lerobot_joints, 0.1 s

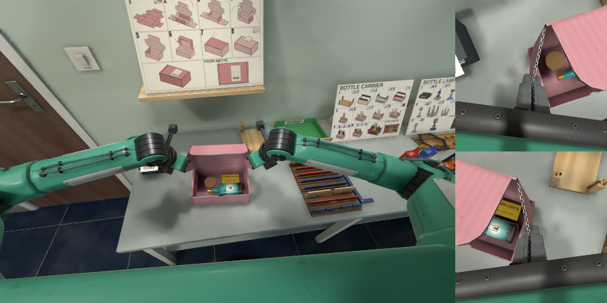R joints 55 45 -71 125 47 -82 47, 520 -139 901, 39 15 -91, 45 -89 4, 2. L joints 63 47 -80 124 50 -76 49, 522 137 902, 38 -18 -91, -47 -88 -3, 2. Torso joints 654. Base. Head -4 50. Camera 131 -6 1440, 64 -4 -77, -7 -100 0
{"right_j1.pos": 55.0, "right_j2.pos": 44.9, "right_j3.pos": -71.0, "right_j4.pos": 124.7, "right_j5.pos": 46.5, "right_j6.pos": -82.5, "right_j7.pos": 46.8, "right_grip.pos": 2, "left_j1.pos": 63.2, "left_j2.pos": 46.6, "left_j3.pos": -80.1, "left_j4.pos": 124.1, "left_j5.pos": 49.9, "left_j6.pos": -76.4, "left_j7.pos": 49.0, "left_grip.pos": 2, "t1.pos": 654.0, "forward.pos": 0.0, "left.pos": 0.0, "turn_left.pos": 0.0, "pan.pos": -3.9, "tilt.pos": 50.0}

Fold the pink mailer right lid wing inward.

{"right_j1.pos": 53.9, "right_j2.pos": 42.0, "right_j3.pos": -70.4, "right_j4.pos": 124.9, "right_j5.pos": 43.6, "right_j6.pos": -87.1, "right_j7.pos": 56.4, "right_grip.pos": 0, "left_j1.pos": 62.0, "left_j2.pos": 43.4, "left_j3.pos": -79.4, "left_j4.pos": 124.1, "left_j5.pos": 46.8, "left_j6.pos": -81.7, "left_j7.pos": 59.6, "left_grip.pos": 0, "t1.pos": 653.8, "forward.pos": 0.0, "left.pos": 0.0, "turn_left.pos": 0.0, "pan.pos": -4.0, "tilt.pos": 50.0}
